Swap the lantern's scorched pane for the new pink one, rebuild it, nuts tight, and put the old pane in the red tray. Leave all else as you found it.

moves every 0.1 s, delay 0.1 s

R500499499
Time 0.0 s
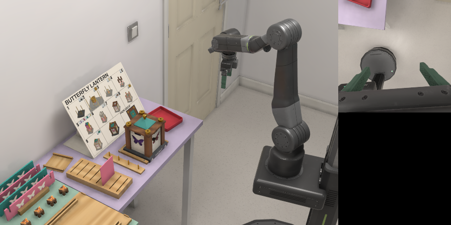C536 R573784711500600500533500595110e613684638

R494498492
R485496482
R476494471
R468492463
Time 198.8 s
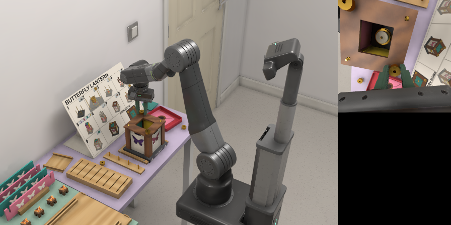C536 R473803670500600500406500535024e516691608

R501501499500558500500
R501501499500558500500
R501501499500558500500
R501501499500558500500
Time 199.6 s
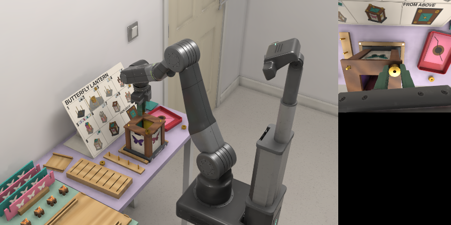C536 R473803671500600500553500585024e516691608

R501501499500558500500
R501501499500558500500
R501501499500558500500
R501501499500558500500
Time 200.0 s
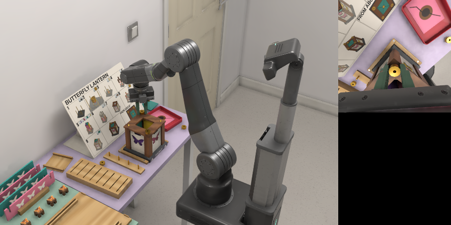C536 R473803671500600500599500513024e516691608

R501501499500559500500
R501501499500559500500
R501501499500558500500
R501501499500558500500
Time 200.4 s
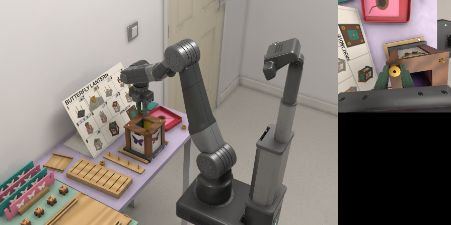C536 R473803671500600500572500431024e516691608

R501501499500558500500
R500501499500558500500
R500501499500558500500
R500501499500554500510
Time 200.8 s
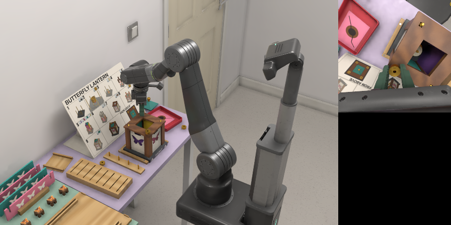C536 R473803670500600500493500400024e516691608

R500501499500534500500
R501501499500512500500
hold
R501499499500496500500
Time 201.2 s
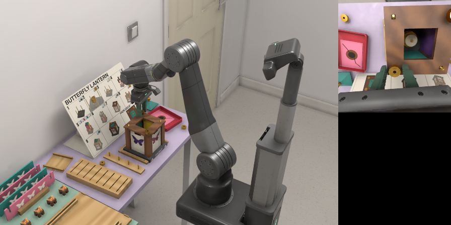C536 R473803670500600500453500412034e516691608

R500499499500475500500
R500499499500453500500
R501499499500444500500
R501499499500443500500
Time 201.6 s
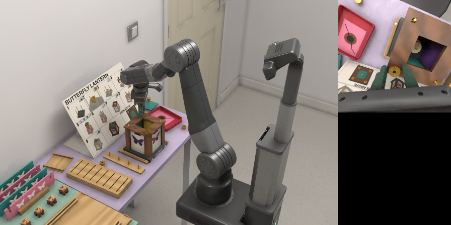C536 R473803670500600500500500400034e516691608

R501499499500442500500
R500499499500442500500
R500499499500442500500
R501499499500442500500
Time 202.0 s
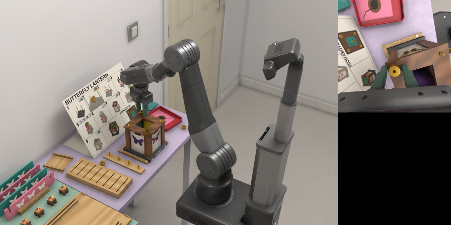C536 R473803670500600500570500428034e516691608

R501499499500443500500
R501499500500443500500
R501499500500442500500
R501499499500442500500
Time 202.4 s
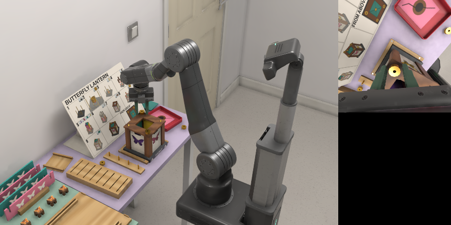C536 R473803671500600500598500519034e516691608

R501499499500442500500
R500499499500442500500
R500499499500442500500
R501499499500442500500
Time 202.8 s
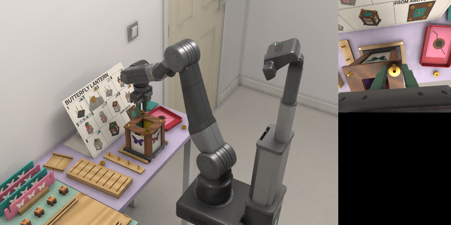C536 R473803671500600500547500588034e516691608

R501499499500442500500
R501499499500443500500
R501499499501443500500
R501499499501442500500
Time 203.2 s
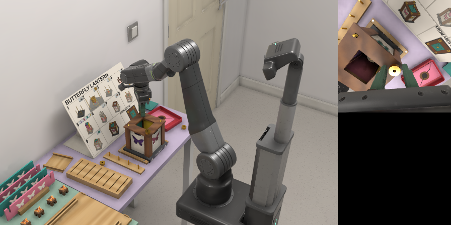C536 R473803671500600499462501592034e516691608

R500499499500442500500
R500499499500442500500
R501500499500442500500
R501499499500442500500
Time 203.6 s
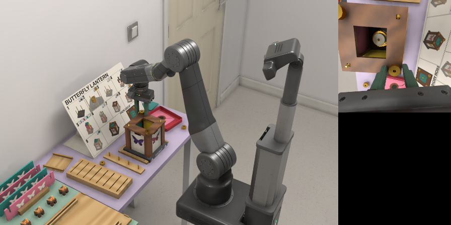C536 R473803671500600500404500528034e516691608

R501499499500442500500
R501499499500447500466
R501499499500467501500
hold
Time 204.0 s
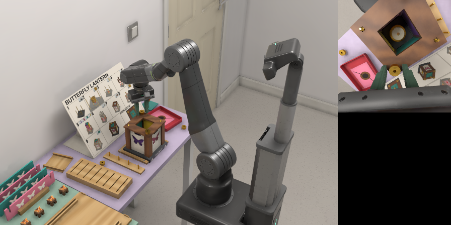C536 R473803670501600500413500450034e516691608

hold
R500499499501500500500
hold
R501499499500500500500
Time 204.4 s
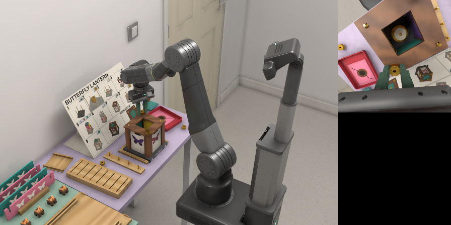C536 R473803670500600500415500447022e516691608

hold
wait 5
R502499499500524500500
R502499499500549500500
R502499499500558500500
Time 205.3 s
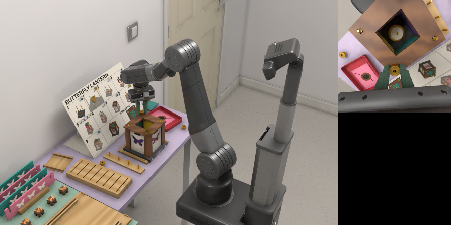C536 R473803670500600500405500470022e516691608

R502499499500558500500
R502499499500558500500
R502499499499558500500
R502499499499558500500
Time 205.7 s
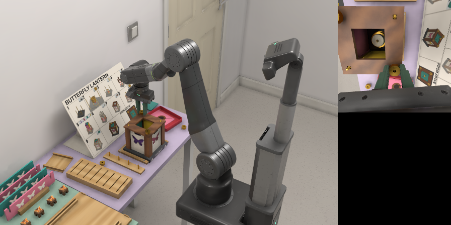C536 R473803670500600500416500554022e516691608

R502499499500559500500
R502499499500559500500
R502499499500558500500
R502499499499558500500
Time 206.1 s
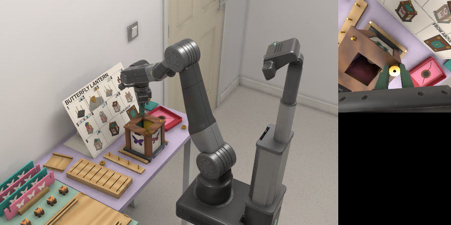C536 R473803670500600500478500598022e516691608

R502499499499558500500
R502499499499558500500
R502499499500559500500
R502499499500559500500
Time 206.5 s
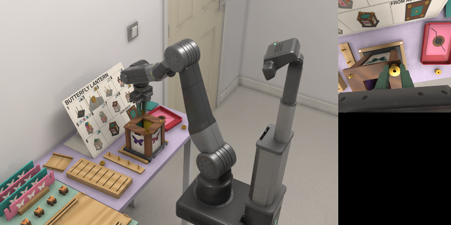C536 R473803671500600500570500571022e516691608

R502499499499558500500
R502499499500558500500
R502500499500559500500
R502500499500559500500
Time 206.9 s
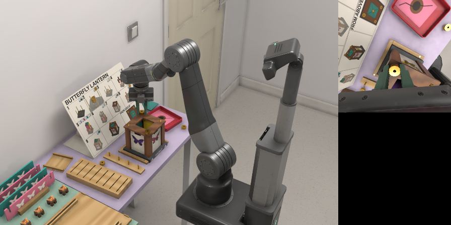C536 R473803671500600500600500491022e516691608

R502500499500558500500
R502500499500558500500
R502500499500558500500
R502500499500558500500
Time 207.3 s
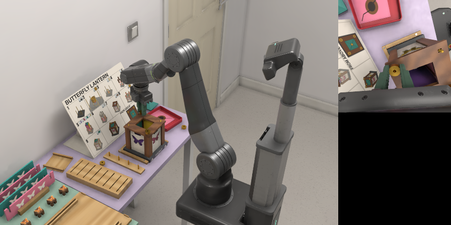C536 R473803671500600500556500417022e516691608

R502500499500558500500
R501500499500559500500
R501500499500555500512
R502500499500533500500
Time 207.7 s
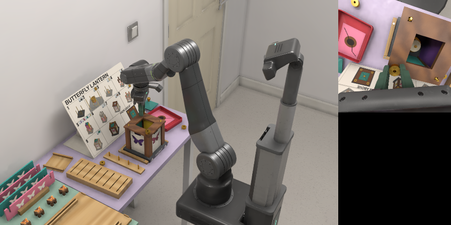C536 R473803670500600500471500404022e516691608

R502500499500511500500
hold
R500499499500496500500
R500499499500475500500
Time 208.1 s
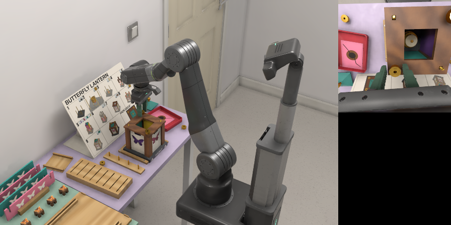C536 R473803671500600500454500411034e516691608

R500499499500453500500
R501499499500444501500
R501499499500443501500
R501499499501442500500
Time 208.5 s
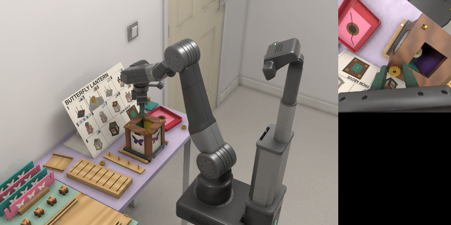C536 R473803670500600500521500402034e516691608

R500499499501442500500
R500499499500442500500
R501499500500442500500
R501500500500442500500
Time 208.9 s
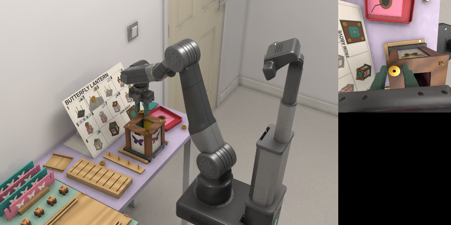C536 R473803670500600500589500455034e516691608

R501500499500443500500
R501499499500443500500
R501499499500442500500
R500499499500442500500
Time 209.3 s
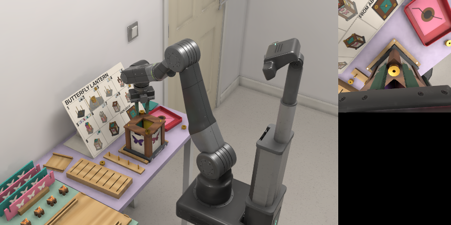C536 R473803671500600500592500540034e516691608

R500499499501442500500
R501499499501442500500
R501499499500442500500
R501500499500442500500
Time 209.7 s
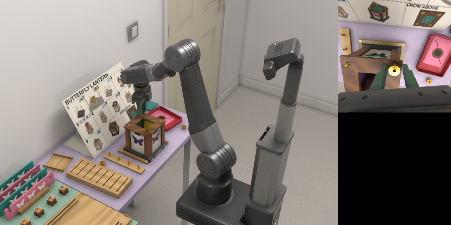C536 R473803671500600500526500596034e516691608

R501500499500442500500
R501499499501443500500
R501499499501443500500
R501499499500442500500
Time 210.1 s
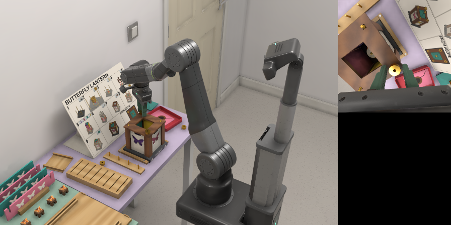C536 R473803671500600500442500582034e516691608

R500499499500442500500
R500499499500442500500
R501499499500442500500
R501500499501442500500
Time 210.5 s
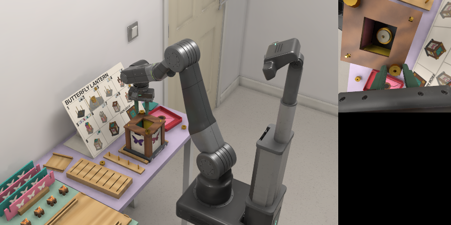C536 R473803670500600499400500507034e516691608

R501500499501446500466
R501499499500467500500
hold
R500499499500499500500
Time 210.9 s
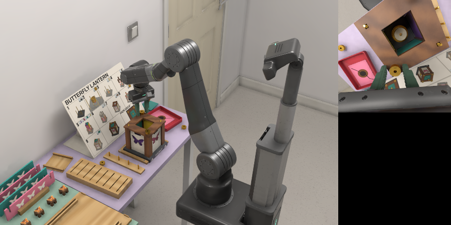C536 R473803671500600500415500447029e516691608

hold
hold
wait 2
R501499499500524500500
R501499499500549500500
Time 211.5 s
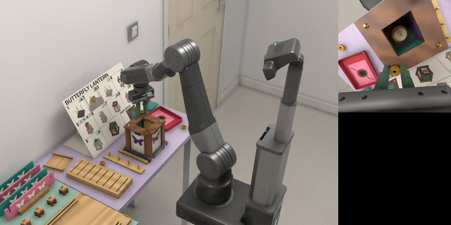C536 R473803670500600500415500447023e516691608

R501499499500557500500
R501499499500558500500
R501499499500558500500
R502499499500558500500
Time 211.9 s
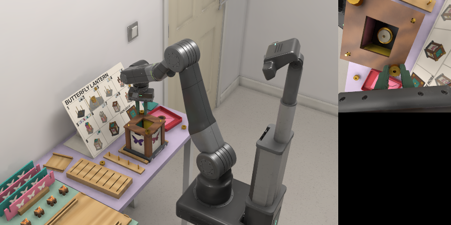C536 R473803670500600500403500525023e516691608

R502499499500558500500
R502499499500558500500
R502500499500558500500
R501500499500558500500
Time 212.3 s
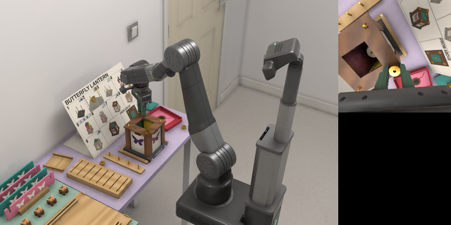C536 R473803671500600500458500591023e516691608

R501500499500558500500
R501500499500558500500
R501500499500557500500
R501500499500557500500
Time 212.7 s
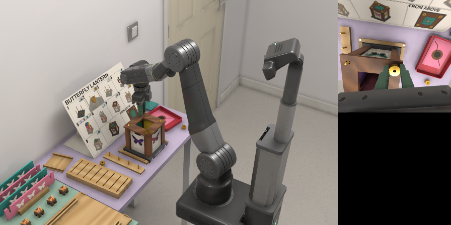C536 R473803671500600500544500590022e516691608

R501500499500558500500
R501500499500558500500
R501500499500558501500
R501500499500558501500
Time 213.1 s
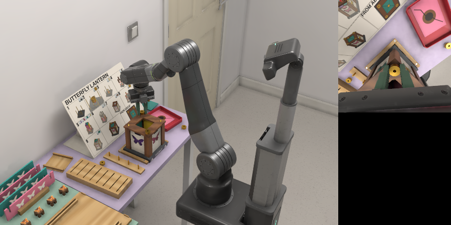C536 R473803671500600500597500524022e516691608

R501500499500558500500
R501500499500558500500
R501500499500558501500
R501500499500558501500
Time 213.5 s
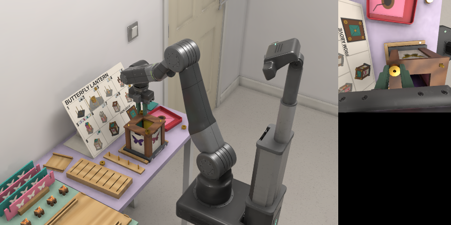C536 R473803671500600500586500449022e516691608

R501500499500558500500
R501500499500558500500
R501500499500558500500
R501500499500554500512
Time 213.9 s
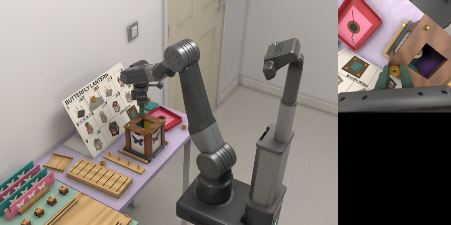C536 R473803671500600500503500400022e516691608

R501500499500533500500
R501500499500511500500
hold
hold
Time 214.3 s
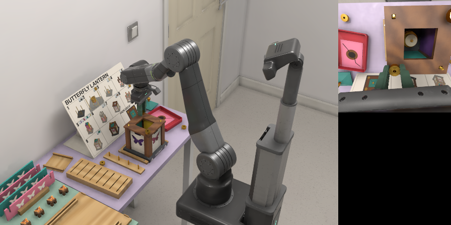C536 R473803671500600500453500412024e516691608

R501499499
R501499499500496500500
R501499499500477500500
R501499499500456500500
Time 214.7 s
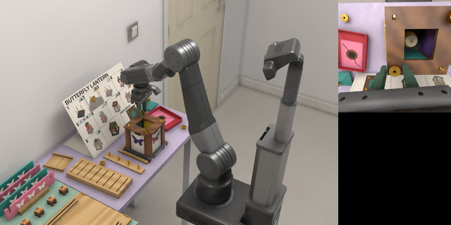C536 R473803671500600500455500410034e516691608

R501499499500447501500
R500499499500445501500
R500499499501445500500
R500499499501445500500
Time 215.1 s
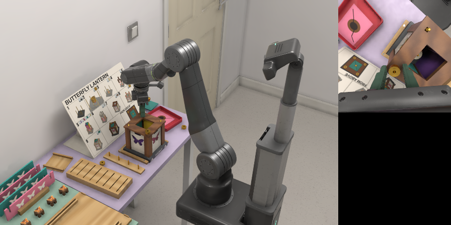C536 R473803671500600500528500404034e516691608

R501499499500445500500
R501499500500445500500
R501499499500446500500
R501499499500446500500
